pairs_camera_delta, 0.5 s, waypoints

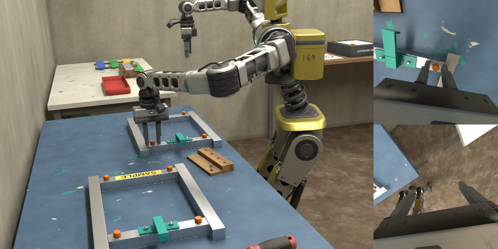R 7 -339 2045, 5 95 31, 9 -31 95, 110. L -114 55 1446, 5 95 31, -97 12 -22, 28. Base. Camera 533, -5 -95 -31

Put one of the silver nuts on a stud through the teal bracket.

R: position x=+0 y=+0 z=+0 | L: position x=+3 y=-20 z=-10 rotation rx=+0.1 ry=+1.7 rz=+0.6 grip=-10 | base forward=+0 left=+0 turn_left=+0.0
